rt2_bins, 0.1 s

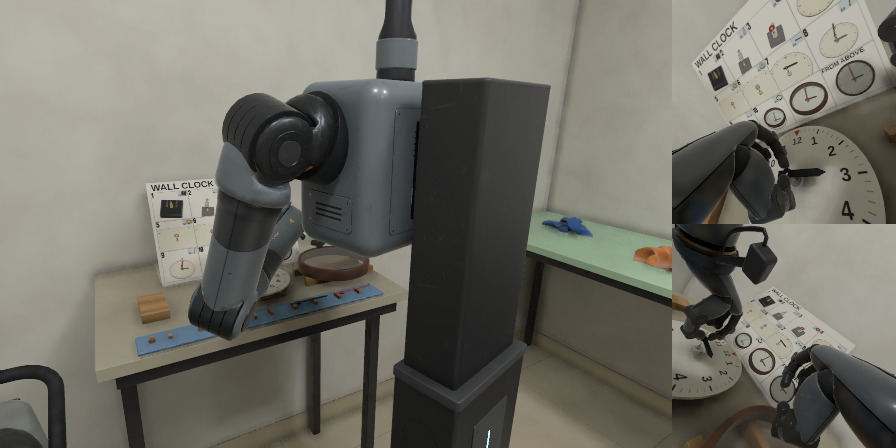R 490 -178 108, 41 12 -91, 87 25 42, 8, tips 17 29 108, 25 63 108, 6 44 75, -13 40 66. L 509 3 64, 0 0 -100, -99 -15 0, 1, tips 17 -32 108, 25 -56 109, 6 -44 66, -13 -42 58. Base. Camera -386 535 483, 70 -66 -27, -68 -73 1

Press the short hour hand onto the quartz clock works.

0 128 128 128 128 128 128 234 128 128 128 128 128 128 128 128 128 128 128 128 128 128 125 128 128 133 255 128 128 128 128 128 128 128 128 128 128 128 128 128 128 128
